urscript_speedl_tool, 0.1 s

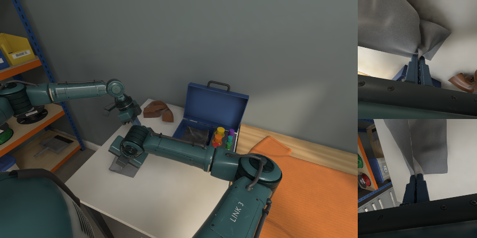R -177 526 386, -40 87 30, 85 47 -24, 2. L -144 533 553, 38 91 -13, 6 12 99, 2. Base. Camera 605, 3 64 77, 100 -5 0

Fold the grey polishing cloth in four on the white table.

speedl(in_tool([-0.004, 0.069, 0.034, 0.41, -0.02, 0.00]), a=5) # right
rq_move(255) # right
speedl(in_tool([-0.019, -0.016, 0.057, -0.17, 0.36, 0.08]), a=5) # left
rq_move(255) # left
set_base([0.000, 0.000, 0.00])
